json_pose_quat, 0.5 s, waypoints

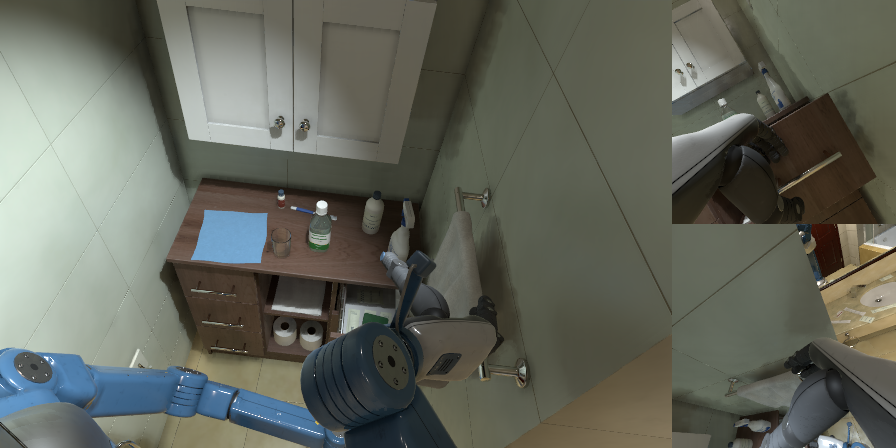R 665 -116 928, 63 63 -46, 54 -78 -33, 136, tips 21 -16 175, 30 148 177, 6 149 178, -18 150 173, -40 147 146. L 785 37 122, 53 28 -80, -60 -54 -59, 75, tips 21 -18 176, 30 -115 178, 5 -113 178, -18 -116 173, -39 -119 155. Camera 300 -259 1447, 46 47 -75, 77 -64 7
{"right": {"position": [0.665, -0.116, 0.928], "rotation": [0.286, -0.836, -0.173, -0.434], "gripper": 0.136, "thumb": [0.021, -0.016, 0.175], "index": [0.030, 0.148, 0.177], "middle": [0.006, 0.149, 0.178], "ring": [-0.018, 0.150, 0.173], "little": [-0.040, 0.147, 0.146]}, "left": {"position": [0.785, 0.037, 0.122], "rotation": [0.254, -0.858, 0.405, -0.187], "gripper": 0.075, "thumb": [0.021, -0.018, 0.176], "index": [0.030, -0.115, 0.178], "middle": [0.005, -0.113, 0.178], "ring": [-0.018, -0.116, 0.173], "little": [-0.039, -0.119, 0.155]}}

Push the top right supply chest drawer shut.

{"right": {"position": [0.666, -0.116, 0.928], "thumb": [0.021, -0.015, 0.175]}, "left": {"position": [0.850, 0.102, 0.121], "rotation": [0.253, -0.859, 0.405, -0.187], "gripper": 0.076, "thumb": [0.021, -0.018, 0.177], "index": [0.030, -0.114, 0.178], "middle": [0.006, -0.116, 0.178]}}
